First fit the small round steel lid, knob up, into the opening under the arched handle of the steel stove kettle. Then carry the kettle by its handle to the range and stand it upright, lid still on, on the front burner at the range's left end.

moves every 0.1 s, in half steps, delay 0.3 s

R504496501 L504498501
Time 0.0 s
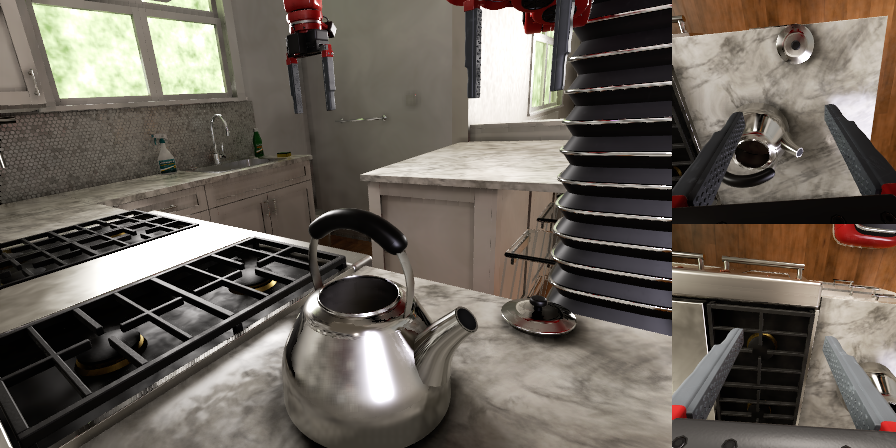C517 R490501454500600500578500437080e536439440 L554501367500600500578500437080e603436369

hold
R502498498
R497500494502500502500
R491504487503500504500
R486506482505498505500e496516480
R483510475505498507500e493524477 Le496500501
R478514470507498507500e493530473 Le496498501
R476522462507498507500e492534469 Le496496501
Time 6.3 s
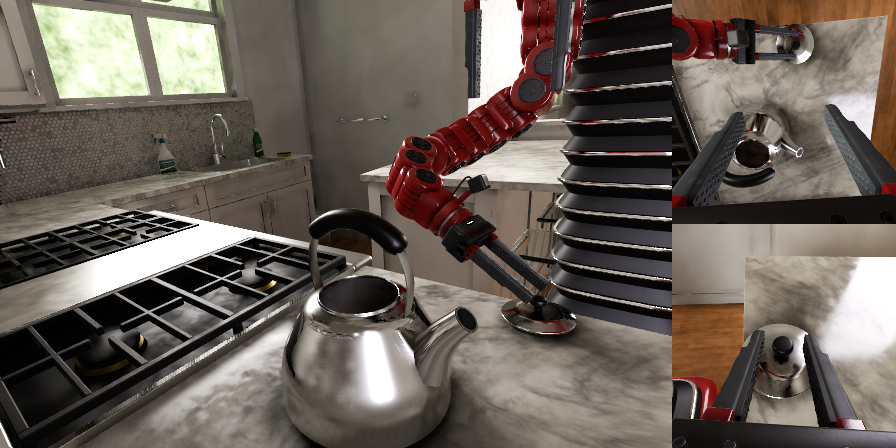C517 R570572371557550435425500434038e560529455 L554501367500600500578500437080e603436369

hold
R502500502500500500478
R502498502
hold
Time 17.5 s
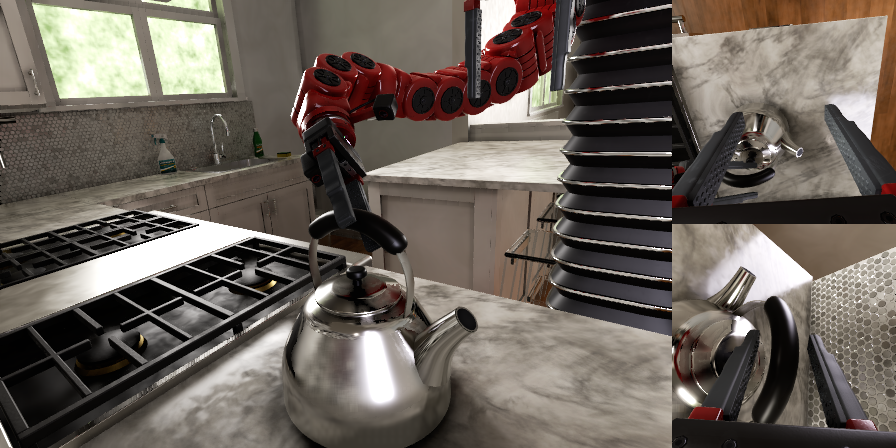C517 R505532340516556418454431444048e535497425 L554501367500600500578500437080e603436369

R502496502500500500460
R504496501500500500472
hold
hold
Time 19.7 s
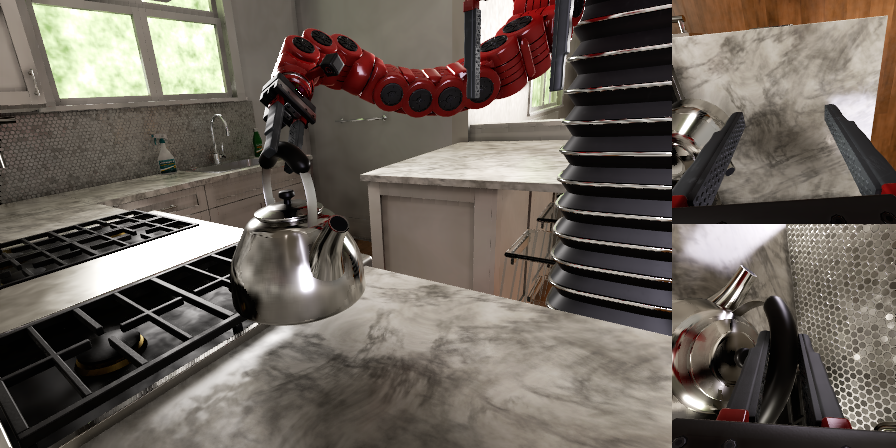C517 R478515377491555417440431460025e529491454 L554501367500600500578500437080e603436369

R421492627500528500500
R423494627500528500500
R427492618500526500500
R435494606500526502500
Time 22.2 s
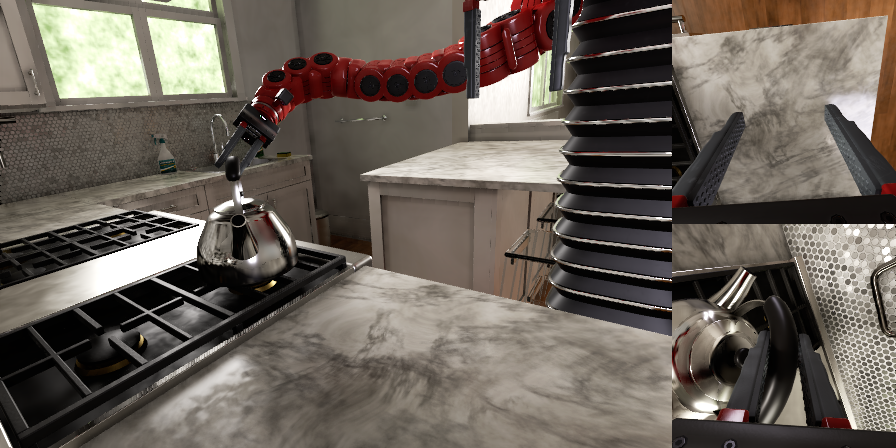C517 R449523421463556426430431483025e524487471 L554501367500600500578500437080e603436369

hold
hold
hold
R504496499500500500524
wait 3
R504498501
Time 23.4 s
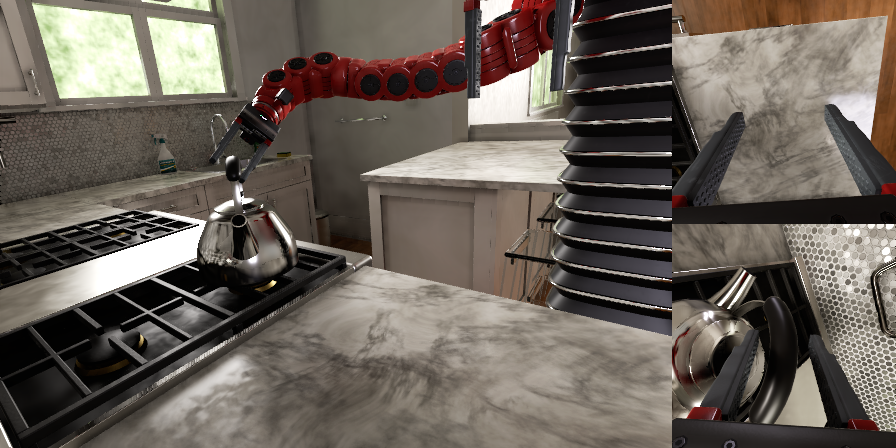C517 R449523421463556426430431483049e524487471 L554501367500600500578500437080e603436369

R531416553511500494500
R526402542517500491500
R518408529518500490500
R514424518517498491500
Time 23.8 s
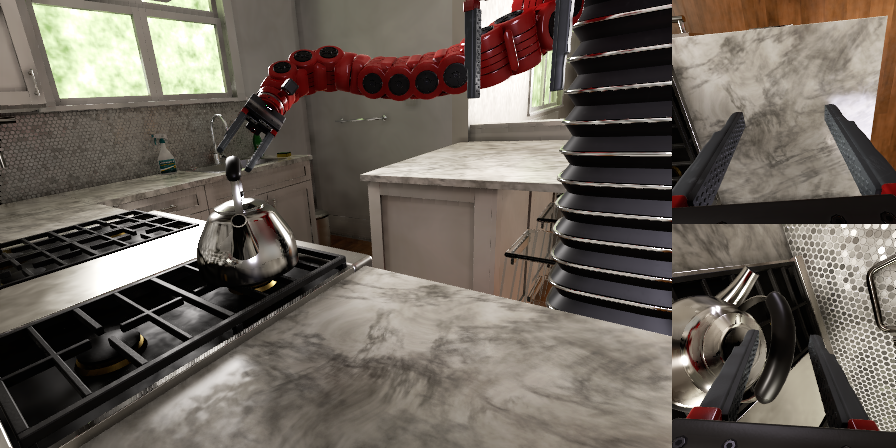C517 R453516429464558427429432482049e527483475 L554501367500600500578500437080e603436369

R509452515511500494500
hold
hold
R504492501
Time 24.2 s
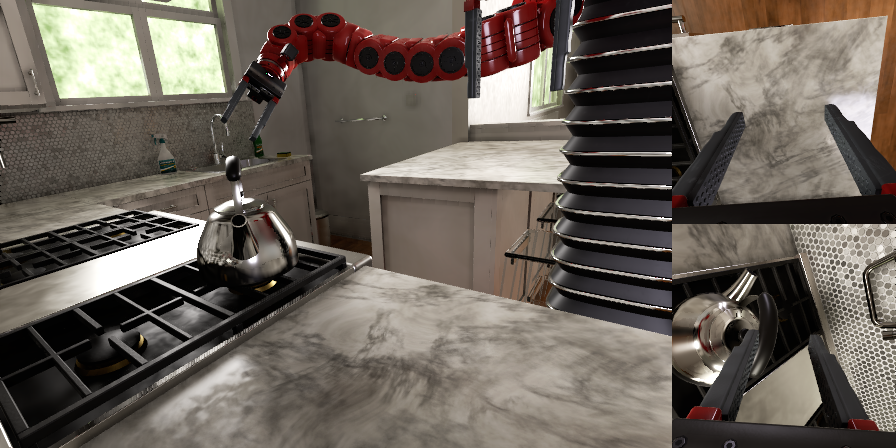C517 R454504432466565432426437476049e525471474 L554501367500600500578500437080e603436369

R504494499
hold
hold
hold
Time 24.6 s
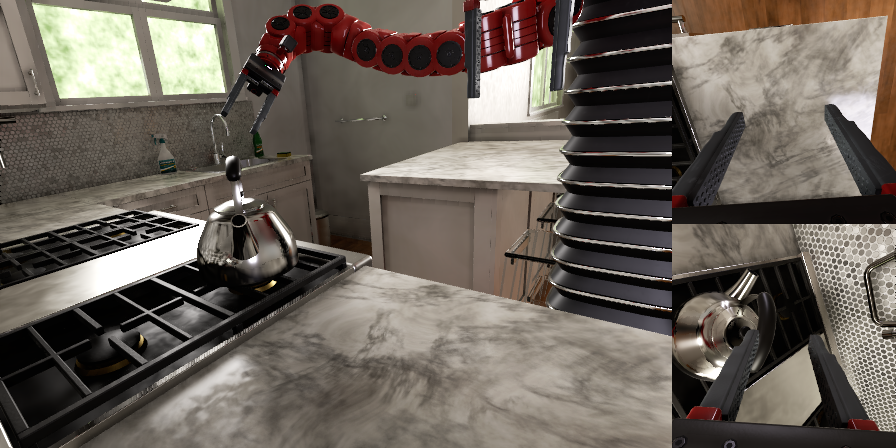C517 R455503433467566433426438475049e525470474 L554501367500600500578500437080e603436369

hold
R504496499
hold
hold
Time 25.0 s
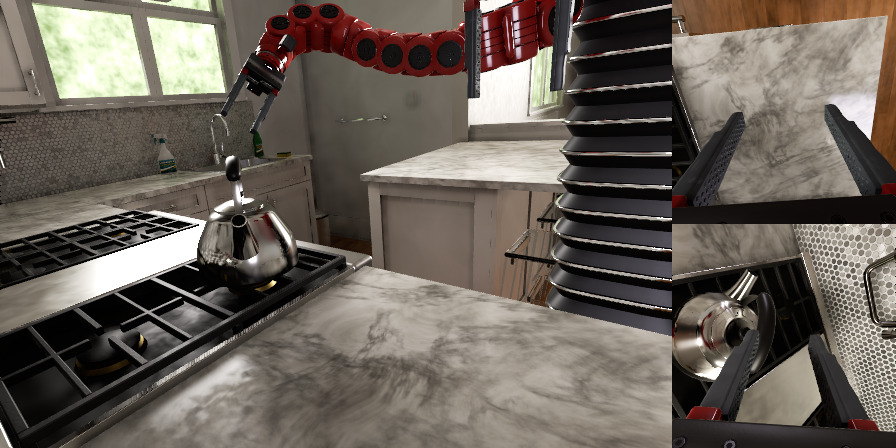C517 R455503433467566433426438475049e525470474 L554501367500600500578500437080e603436369

hold
hold
hold
hold
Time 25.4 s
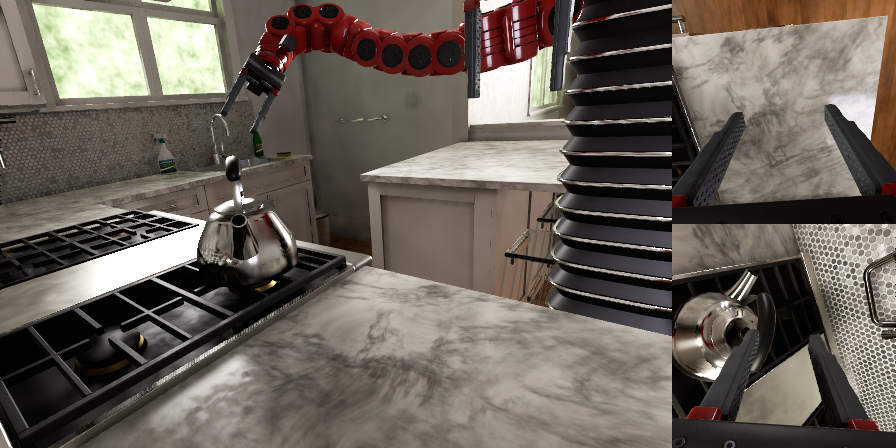C517 R455503433467566433426438475049e525470474 L554501367500600500578500437080e603436369

done
